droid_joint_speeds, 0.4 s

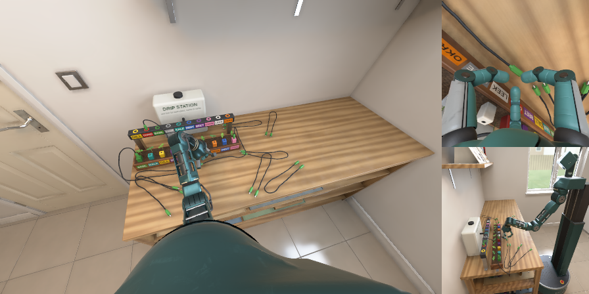R joints -6 31 86 -39 -99 -118, 571 -14 37, 4 0 -100, -39 92 -1, 24, tips 0 -20 136, 17 10 137, -18 10 136. Torso joints 638. Base. Camera 104 -19 708, 62 -15 -77, -24 -97 0

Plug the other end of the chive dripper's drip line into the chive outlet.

[0.00, 0.09, -0.18, 0.01, 0.00, 0.00, 0.84, 0.000, 0.000, 0.000, 0.000, 0.000, 0.000, 0.000, 0.000, 0.000, 0.000, 0.000, 0.000, 0.000]
